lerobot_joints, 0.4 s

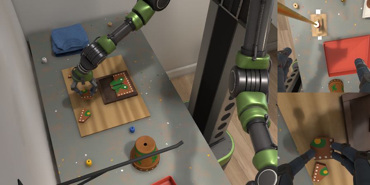R joints -12 7 66 -28 -41 -135, 539 -157 61, -1 1 -100, -95 30 1, 34, tips 0 -26 145, 12 24 147, -12 24 147. L joints 59 20 82 39 -89 110, 415 632 258, 1 -1 -100, 96 -27 2, 126, tips 0 75 145, 12 -74 147, -12 -74 147. Torso joints 807. Base. Camera 756 754 1164, -30 -56 -77, -88 47 0
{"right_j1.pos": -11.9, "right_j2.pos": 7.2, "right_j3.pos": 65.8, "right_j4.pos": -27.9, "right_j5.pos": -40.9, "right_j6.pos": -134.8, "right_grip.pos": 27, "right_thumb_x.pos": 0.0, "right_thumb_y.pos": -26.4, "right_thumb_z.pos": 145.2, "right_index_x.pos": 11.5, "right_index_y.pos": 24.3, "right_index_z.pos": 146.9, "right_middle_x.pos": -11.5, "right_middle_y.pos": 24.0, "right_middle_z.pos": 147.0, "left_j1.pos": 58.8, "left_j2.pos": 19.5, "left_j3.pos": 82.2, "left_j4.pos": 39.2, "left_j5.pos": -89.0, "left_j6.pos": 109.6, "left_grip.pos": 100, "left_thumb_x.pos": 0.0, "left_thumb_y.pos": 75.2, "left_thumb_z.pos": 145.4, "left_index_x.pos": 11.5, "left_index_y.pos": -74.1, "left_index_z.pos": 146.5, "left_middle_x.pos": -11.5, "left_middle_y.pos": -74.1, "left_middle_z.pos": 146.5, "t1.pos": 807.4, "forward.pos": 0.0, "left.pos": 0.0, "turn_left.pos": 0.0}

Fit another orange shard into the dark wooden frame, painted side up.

{"right_j1.pos": -20.9, "right_j2.pos": 6.0, "right_j3.pos": 68.1, "right_j4.pos": -41.5, "right_j5.pos": -70.7, "right_j6.pos": -87.9, "right_grip.pos": 15, "right_thumb_x.pos": 0.0, "right_thumb_y.pos": -4.8, "right_thumb_z.pos": 137.3, "right_index_x.pos": 11.5, "right_index_y.pos": 6.2, "right_index_z.pos": 140.9, "right_middle_x.pos": -11.5, "right_middle_y.pos": 6.0, "right_middle_z.pos": 140.9, "left_j1.pos": 58.7, "left_j2.pos": 19.5, "left_j3.pos": 82.2, "left_j4.pos": 39.2, "left_j5.pos": -89.0, "left_j6.pos": 109.7, "left_grip.pos": 100, "left_thumb_x.pos": 0.0, "left_thumb_y.pos": 75.2, "left_thumb_z.pos": 145.4, "left_index_x.pos": 11.5, "left_index_y.pos": -74.1, "left_index_z.pos": 146.5, "left_middle_x.pos": -11.5, "left_middle_y.pos": -74.1, "left_middle_z.pos": 146.5, "t1.pos": 807.4, "forward.pos": 0.1, "left.pos": 0.0, "turn_left.pos": 0.0}
